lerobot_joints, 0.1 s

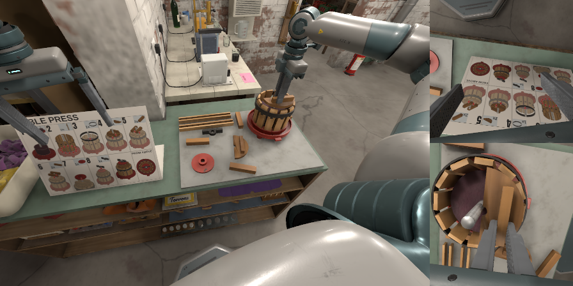R joints 116 74 -112 102 -82 93 132, 525 -525 216, -1 0 -100, -96 28 1, 15. L joints 112 35 -88 111 -68 97 -103, 520 143 334, 0 0 -100, 0 100 0, 128. Torso joints 669. Base. Camera 125 -36 610, 58 -28 -76, -44 -90 0
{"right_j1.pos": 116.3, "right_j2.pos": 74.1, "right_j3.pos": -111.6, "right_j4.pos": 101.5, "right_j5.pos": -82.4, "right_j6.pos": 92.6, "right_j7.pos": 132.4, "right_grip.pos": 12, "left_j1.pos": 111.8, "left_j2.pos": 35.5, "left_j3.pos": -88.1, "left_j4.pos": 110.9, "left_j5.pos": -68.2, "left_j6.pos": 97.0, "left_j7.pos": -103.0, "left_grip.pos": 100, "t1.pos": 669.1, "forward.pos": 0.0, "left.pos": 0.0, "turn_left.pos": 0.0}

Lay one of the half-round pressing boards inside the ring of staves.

{"right_j1.pos": 115.8, "right_j2.pos": 73.7, "right_j3.pos": -111.6, "right_j4.pos": 100.9, "right_j5.pos": -82.8, "right_j6.pos": 91.8, "right_j7.pos": 132.6, "right_grip.pos": 0, "left_j1.pos": 111.8, "left_j2.pos": 35.5, "left_j3.pos": -88.1, "left_j4.pos": 110.9, "left_j5.pos": -68.2, "left_j6.pos": 97.0, "left_j7.pos": -102.9, "left_grip.pos": 100, "t1.pos": 669.1, "forward.pos": -0.1, "left.pos": -0.1, "turn_left.pos": 0.0}
